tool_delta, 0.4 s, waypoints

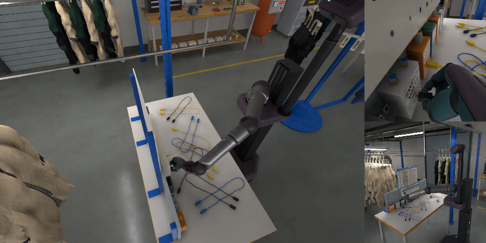R -60 1027 483, -57 80 -18, -30 0 95, 0, tips 8 42 120, 15 64 127, 7 45 63, -10 43 56, -22 42 51. Base. Camera 1087, 1 76 65, 100 -1 0

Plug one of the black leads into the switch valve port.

R499504501501502498500t512532481i511449469m500500501r500501501l501499501 B500500500
